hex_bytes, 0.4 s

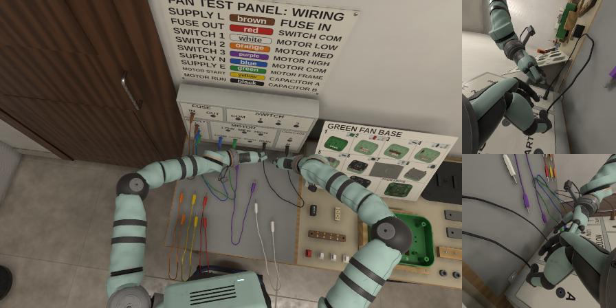R 202 1069 378, 22 85 48, -97 17 14, 11, tips 14 23 91, 14 56 91, 6 36 62. L 106 1071 401, 48 76 44, -87 49 11, 11, tips 14 -23 90, 14 -57 92, 5 -37 62. Base. Camera 1146, 0 93 36, 100 0 0

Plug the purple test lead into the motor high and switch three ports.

9F98F55DF7B97738A4DD18008008007FD7F380280080080089786C67D6C878B874DF38008008008008008008008008007FC8007FF
